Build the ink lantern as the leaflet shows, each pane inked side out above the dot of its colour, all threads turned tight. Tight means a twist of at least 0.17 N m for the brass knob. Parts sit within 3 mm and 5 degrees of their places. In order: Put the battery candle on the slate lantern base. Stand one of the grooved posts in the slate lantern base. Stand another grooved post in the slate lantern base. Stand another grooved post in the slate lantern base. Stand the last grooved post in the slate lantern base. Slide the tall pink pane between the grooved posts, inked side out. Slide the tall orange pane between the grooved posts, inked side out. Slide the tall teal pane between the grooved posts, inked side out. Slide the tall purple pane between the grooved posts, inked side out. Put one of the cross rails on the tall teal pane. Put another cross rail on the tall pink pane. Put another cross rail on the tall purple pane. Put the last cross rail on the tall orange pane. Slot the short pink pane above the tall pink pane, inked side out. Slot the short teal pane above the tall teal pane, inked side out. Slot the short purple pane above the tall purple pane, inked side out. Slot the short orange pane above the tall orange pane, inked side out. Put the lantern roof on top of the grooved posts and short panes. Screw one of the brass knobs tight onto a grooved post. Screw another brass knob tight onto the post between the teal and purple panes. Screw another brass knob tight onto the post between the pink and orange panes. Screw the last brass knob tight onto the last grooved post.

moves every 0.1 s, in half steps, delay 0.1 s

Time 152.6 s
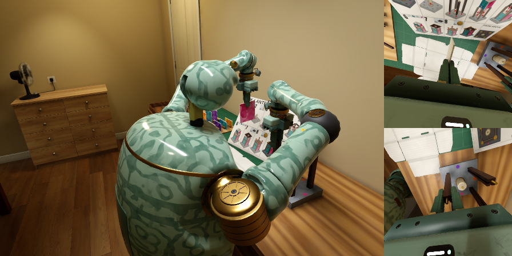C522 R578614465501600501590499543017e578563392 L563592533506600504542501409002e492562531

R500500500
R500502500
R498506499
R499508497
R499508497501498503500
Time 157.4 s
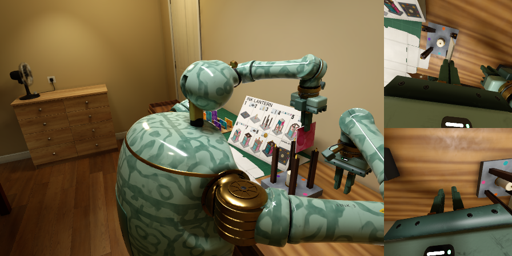C522 R612624397500600499433501574018e596591330 L599591447508600503542500409002e537546488

R547540400500422500500e476534421 L501504498
R540534415500432500500
R529524439498452499500e484518462
R516514463498472499500e490508478
R506504485498488499500e497498492
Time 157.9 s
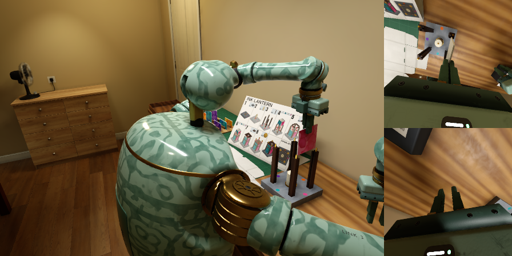C522 R622631377501600499405501531018e591598315 L599591446508600503542499409002e537547488

hold
R497500501500500500500
R497500501
hold
L498500499
L499502497
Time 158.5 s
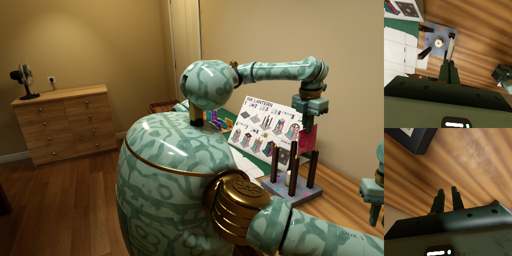C522 R622632377501600498404501529018e591598315 L599591447508600503542499409002e537547488

L501506498
L501506498500498500500
L501508498
L498508499
L498508499
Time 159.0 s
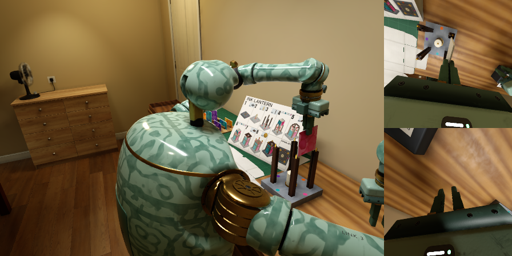C522 R622632377501600498404501529018e591598315 L599593446508600503543499410002e538548488

L496506498
L495506498
L496508498
L497508501
hold
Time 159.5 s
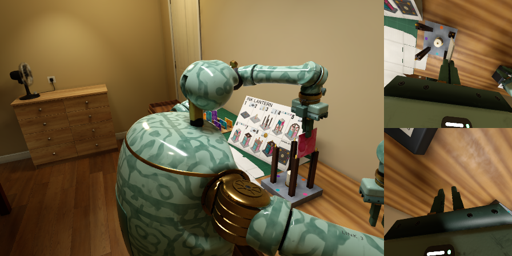C522 R622632377501600498404501529018e591598315 L599596446508600503543499410002e538549489

hold
L498498499
hold
L500500500497500501500
L505500502495502506500
L507510503495502511500
L507526503496500509500
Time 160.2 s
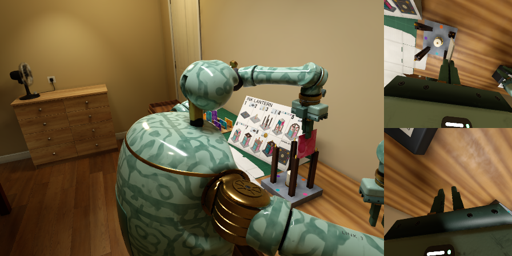C522 R622632377501600498404501529018e591598315 L599596446505600501542498409002e539550488

L504546502498500505500
L502564501
L500578500
L499582497
L499582497
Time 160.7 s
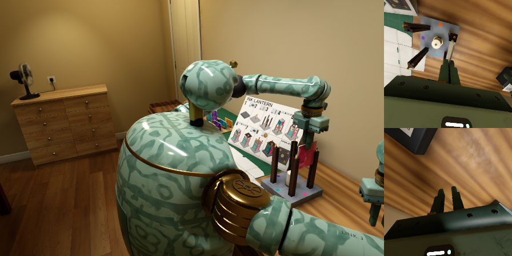C522 R622632377501600498404501529018e591598315 L601612447501600499542499409002e543560491

L498582499
L498578499
L498570499
L499554497
L499534497
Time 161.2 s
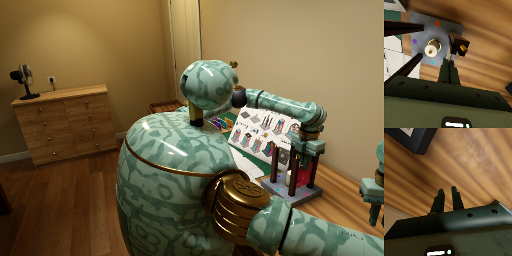C522 R622632377501600498404501529018e591598315 L601633446501600499542499409002e545571493

L499514497
hold
L500500500
hold
hold
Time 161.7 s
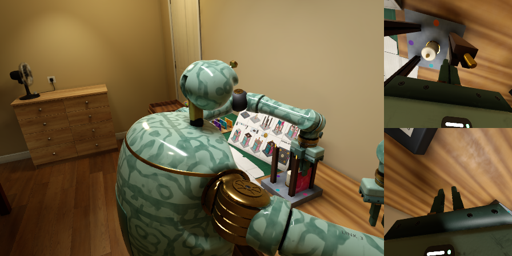C522 R622632377501600498404501529018e591598315 L601636446501600499542499409002e545573493

hold
L501500498500500500513
hold
L498500499498500499500
hold
L499484502500500500503
